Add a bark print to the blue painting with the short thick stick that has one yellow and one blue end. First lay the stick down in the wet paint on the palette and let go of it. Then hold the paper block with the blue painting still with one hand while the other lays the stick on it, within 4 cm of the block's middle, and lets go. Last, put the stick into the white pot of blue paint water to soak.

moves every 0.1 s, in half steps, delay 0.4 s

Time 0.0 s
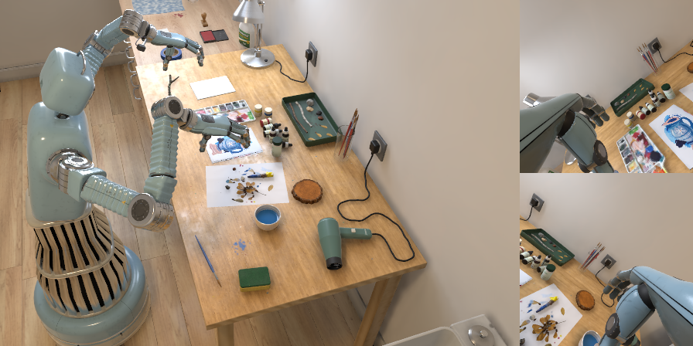C546 R482762535500600500595500531108t516523626i525655627m507655627r489656622l472656603e438754457 L440761642500600500405500469108t516477626i525345627m506345627r489344622l472344603e356760668

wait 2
Rr500488503l500497502
Rr499453501l502470515
Ri501500500r500422477l507429508
Rr502428450l509415471
Rr502462454l504445448
Rr502489475l501482460
Rl500499482
Rr500499497l501499494
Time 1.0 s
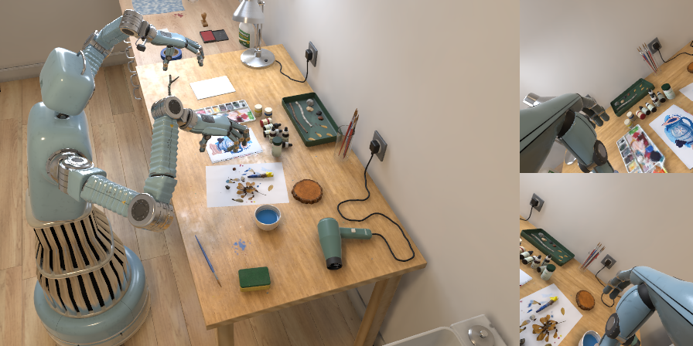C546 R482762535500600500595500531108t516523626i525655627m507655627r488586610l477597617e438754457 L440761642500600500405500469108t516477626i525345627m506345627r489344622l472344603e356760668

Rl501500497
Rl501500498
Rl501500498 Lt507496501i500496499m500499500
Lt536473500i501482492m500487499r500495499
Lt559442483i502468480m499463490r498480493l496495495
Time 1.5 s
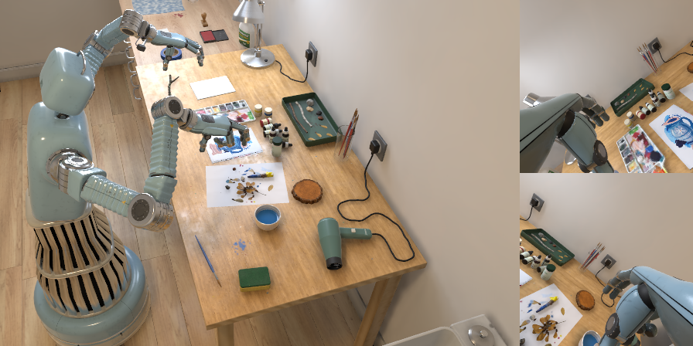C546 R482762535500600500595500531108t516523626i526655627m507655627r490563572l479561564e438754457 L440761642500600500405500469108t516477626i525345627m506345627r489344622l472344603e356760668

Lt551419457i503463469m498456482r495467484l491490489
Lt511416440i503472470m498458468r493464476l486483478
Lt484442454m499476476r495477480l487484477
Li501495491m500489486r497489486l492490484
Lt487491494m500496495r498493490l496495491
Rt500501500i500499500m500499500 Lt491495497i500499499r499495493l498496492
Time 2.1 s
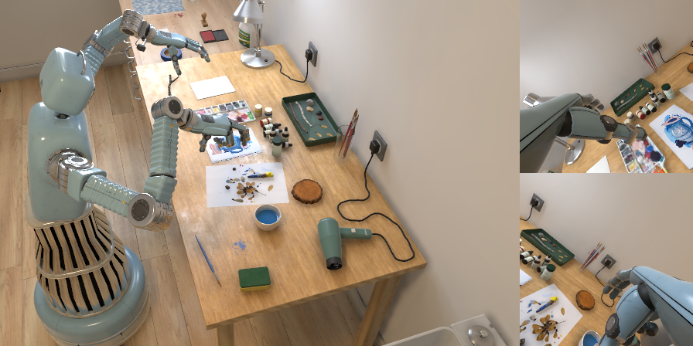C546 R482762535500600500595500531108t516523626i526655627m507655627r490563572l479561563e438754457 L440761642500600500405500469086t584405597i528305600m505301613r485315610l466339598e356760668

R504508507500496500500t500508502i500488500m500488500 L497500509l499497495
R514524519500490500500t500510502 L491500524t496498498l499498495
R527544533500484500500t500510500i500488500m500488500 L486500542
R538560547500476500500t500511499i500488500m500488500 L481500554l499498495
R544570553500472500500t500510500i500488500m500488500 L481500552l500497495
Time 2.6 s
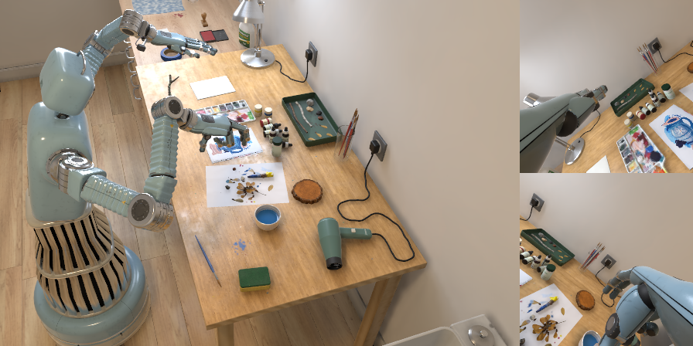C546 R483762535500600500595500531108t516524627i526654627m507654627r490563572l479561563e438755458 L440761642500600500405500469056t560361562i529296586m505282592r480294588l456327581e356760668

R544576555502470499500i500488500m500488500 L485498540500502500500l500498496
R544578555501468497500i500488500m500488500 L493498523l500498496
R544580555501466497500t500504498i500488500m500488500 L497500509
R544580553502464499500t500505499i500495500m500495500 Ll500500499
R541580550502464499500t500511500i500495500m500495500 Ll500501501
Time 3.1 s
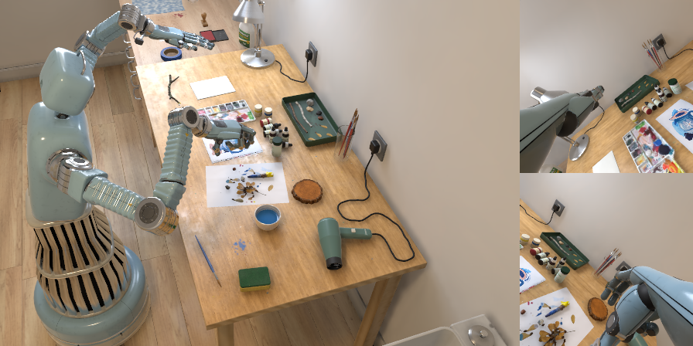C546 R492777546499600499587501550076t516539630i526632627m506632627r490563572l479561563e442766462 L436761654500600500405500469054t557360560i529296587m505282592r480294588l456325578e346762669

R540576546503464497500t500512500
R536574543501464497500t500512499
R531570539501464497500t500501500i500498500m500498500
R528566535501464497500t500504500i499495499m500495499r500500497l501500497
R526562530502464499500i500499500m500499500r500501500l501500500
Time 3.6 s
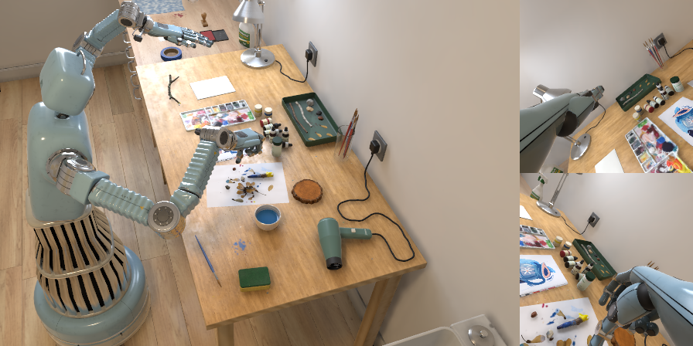C546 R504799561499600499565501576051t516550628i526618627m506618627r490563572l479561563e446779471 L435761656500600500405500470054t557360560i529296587m505282592r480294588l456325577e345762669

R523558526502466499500t500508500i500498500m500498500r500500498l501500498
R517546520501472497500t500500499i500502501m500502501r500500501l501500501
R510530513499480498500t500501499i500502500r500500501
R504516507499490498500 L499498498
hold
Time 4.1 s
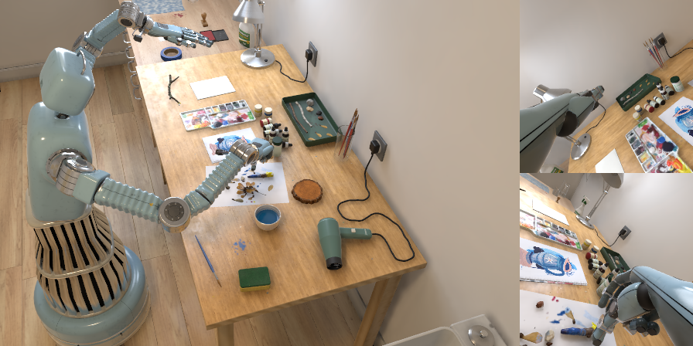C546 R512817570499600500535501594038t516560628i525614627m506614627r491563570l479561562e449787487 L435761656500600500405500470054t557360560i529296587m505282592r480294588l456325577e345762669

R499500498500500500500
hold
hold
R500510500
R501524497
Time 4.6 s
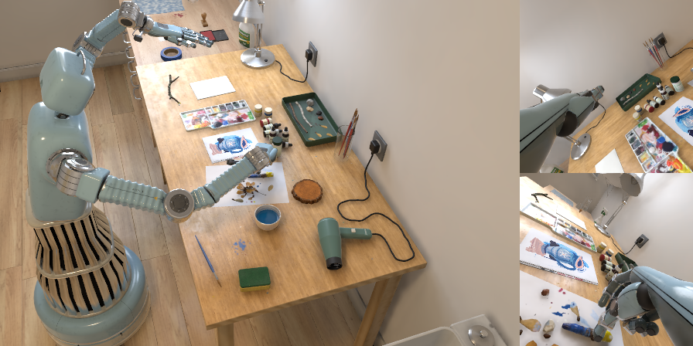C546 R514824573500600500523500597036t516563627i525616627m506616628r491563571l480561562e450788492 L435761656500600500405500470054t557360560i529296587m505282592r480294588l456325577e345762669

R503536497
R501540497
R499538498
R500530500
R500516500
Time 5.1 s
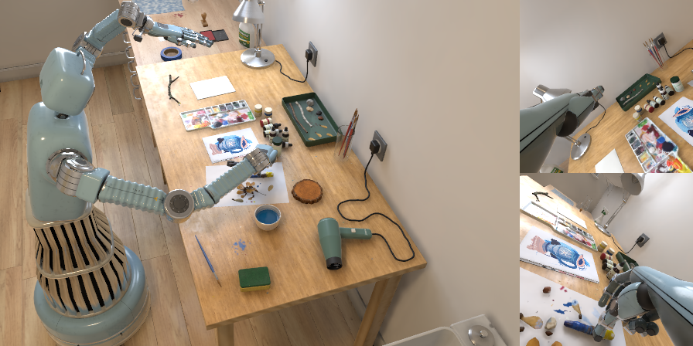C546 R514827573500600500523500597036t516563627i525616627m506616628r491563571l480561562e449790493 L435761656500600500405500470054t557360560i529296587m505282592r480294588l456325577e345762669

hold
hold
R499504498500500500500t500501500i500499501m501499500
R499502498504500499500t500505500i500495501m500495500
R499502498506500498500i500495500
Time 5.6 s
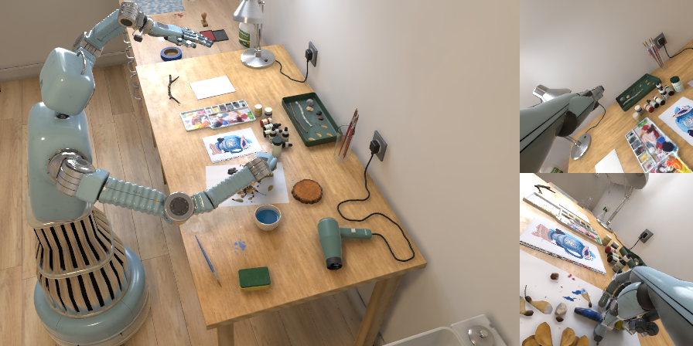C546 R514834573500600500523500597036t516563627i525616627m506616627r491563571l480561563e448793494 L435761656500600500405500470054t557360560i529296587m505282592r480294588l456325577e345762669

R499502498504500499500i500495500m500495500
Rt500505501i500495500m500495500
Rt500507499i500495500m500495500
Ri500495500m500495500
Ri500495500m500495500
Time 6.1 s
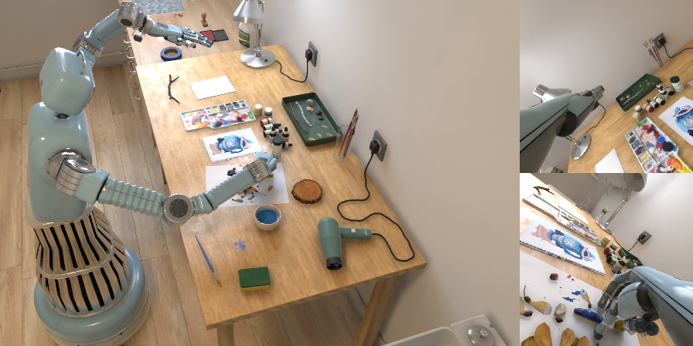C546 R514835573501600503523497597029t516567627i526613628m507612628r491563571l480561563e448794493 L435761656500600500405500470054t557360560i529296587m505282592r480294588l456325577e345762669

Ri500495500m500495500
Ri500495500m500495500
R499502498t499498501i500495500m500499500
Rt500506499i500499500m500499499
Rt500510498i499499499m500498499r500500497l500500497
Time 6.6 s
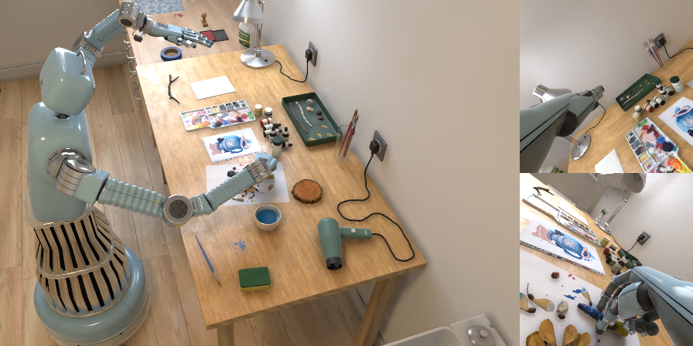C546 R514835573501600503523497597014t517574626i526605627m507603628r491563571l480561563e448795493 L435761656500600500405500470054t557360560i529296587m505282592r480294588l456325577e346762669

Rt501513496i499497498m500495498r500500496l501500496
Ri499495498m500494498r500500496
Rt501511496r499500496l501500497
R500502500i499495499r499500496l501500497
R498490501r499500496l500500497
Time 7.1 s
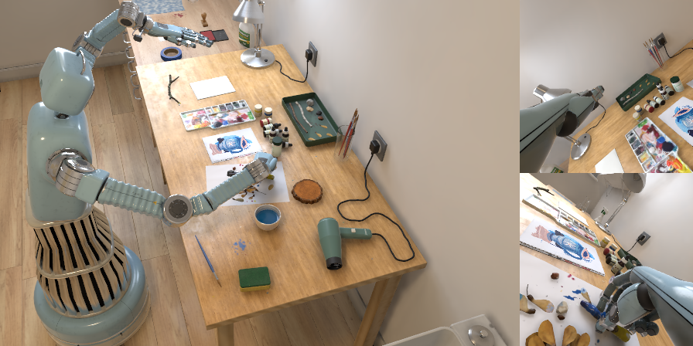C546 R514834573501600503523497597009t516576627i526603627m507602627r491563569l479561561e448795493 L435761656500600500405500470054t557360560i529296587m505282592r480294588l456325577e346762669

R499472503500502500500r500500496l500500497
R494448508500506500500e505476484
R484436517500510500500r500501497l501501497e506472479
R464450540500512500500e502482485
R443468566500512500500r499501498l500501497
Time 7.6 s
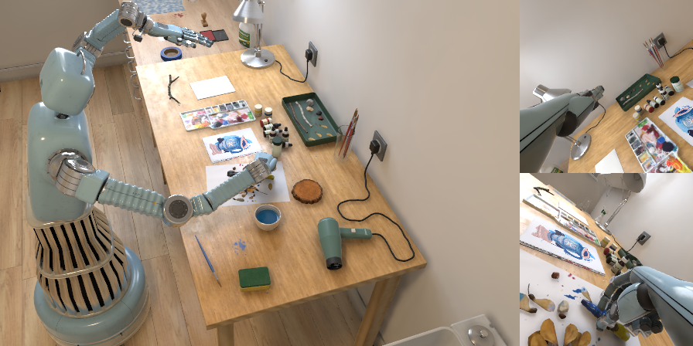C546 R514833573501600503523497597008t516578627i525603627m507602627r491562563l479561556e448794492 L435761656500600500405500470054t557360560i529296587m505282592r480294588l456325577e345762669

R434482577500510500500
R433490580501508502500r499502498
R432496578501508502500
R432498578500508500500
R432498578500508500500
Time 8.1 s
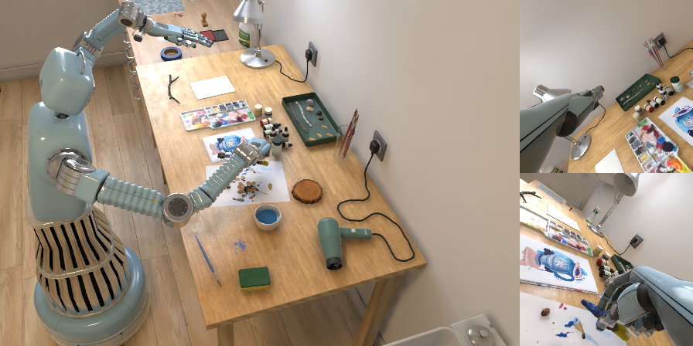C546 R505821584501600502533498595008t516578627i525603627m507602627r491563559l478563552e449790490 L435761656500600500405500470054t557360560i529296587m505282592r480294588l456325577e345762669

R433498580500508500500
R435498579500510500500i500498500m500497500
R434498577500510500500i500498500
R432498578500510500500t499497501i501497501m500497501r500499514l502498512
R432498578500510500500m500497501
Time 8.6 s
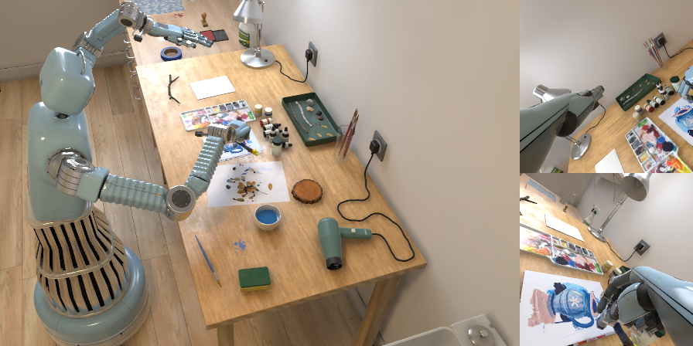C546 R487820606501600502540498592000t517586624i525598626m507597626r490564558l478563551e449791502 L435761656500600500405500470054t557360560i529296587m505282592r480294588l456325577e345762669

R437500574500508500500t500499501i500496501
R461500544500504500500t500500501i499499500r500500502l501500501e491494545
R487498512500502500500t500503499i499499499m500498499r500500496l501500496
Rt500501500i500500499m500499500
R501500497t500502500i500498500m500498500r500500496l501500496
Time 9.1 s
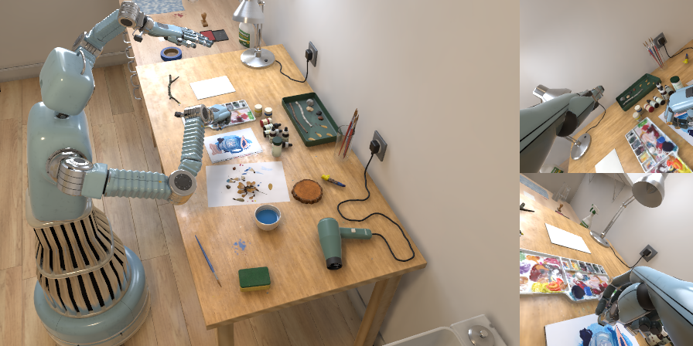C546 R468820627500600501549499587000t516583625i526596627m507594627r490563570l479560562e446793522 L435761656500600500405500470054t557360560i529296587m505282592r480294588l456325577e345762669

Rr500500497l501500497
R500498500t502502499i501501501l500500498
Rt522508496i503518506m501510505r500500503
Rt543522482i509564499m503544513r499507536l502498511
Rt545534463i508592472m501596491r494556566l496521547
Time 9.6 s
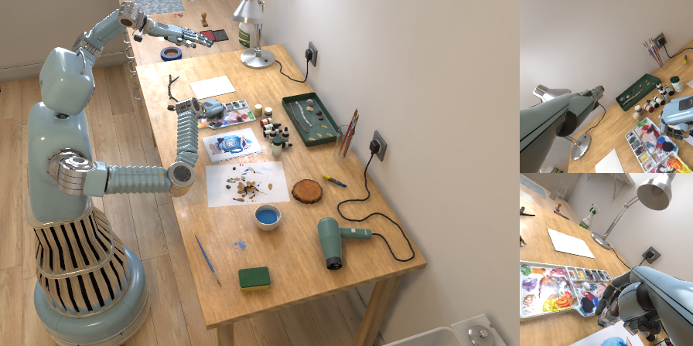C546 R465820631500600501550499586000t516583625i525594627m507593627r491563566l480561558e446792524 L435761656500600500405500470054t557360560i529296587m505282592r480294588l456325577e346762669

R499500498t524540450i500579456m497605459r488625534l482575550
Rt497535455i496537470m494569454r491630481l473612503
Rt489520475i495511486r496579455l478584475
Rt490509490i498506491m498507490l494537470
Rt495503497r500505491l501509488
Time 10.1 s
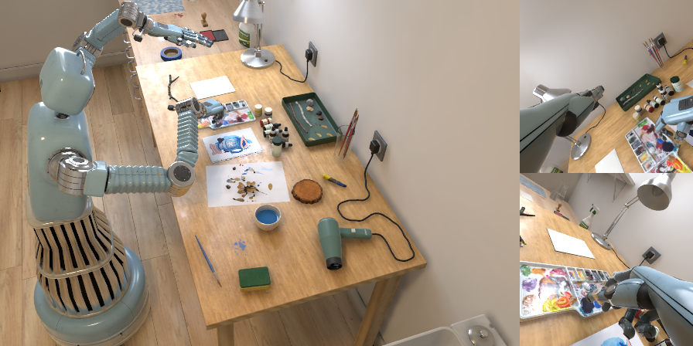C546 R465820631500600501550499586046t567612597i535678616m510671633r487596627l480570594e446792524 L435761656500600500405500470054t557360560i529296587m505282592r480294588l456325577e345762669

R505494494500502500500l502505493
R515482481500504500500
R529468466499506498500
R545454448499508498500
R558446436501508497500l500500499
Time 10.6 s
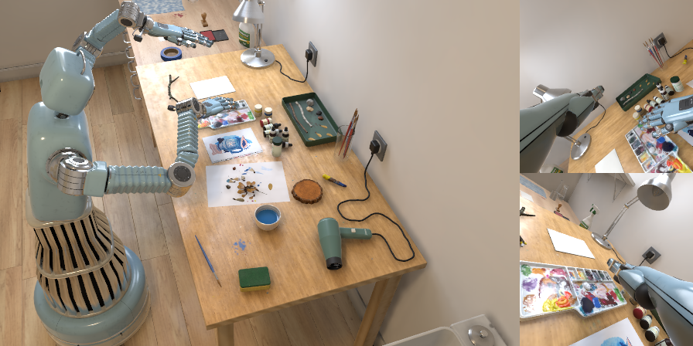C546 R465820631500600501550499586054t558640561i529704587m504718592r480705589l455674580e446792523 L435761656500600500405500470054t557360560i529296587m505282592r480294588l456325577e345762669

R562446430501510497500
R564450430499510498500l499500500
R566452429499510498500
R567454427499510496500l500499501
R569456424499510496500e507468450
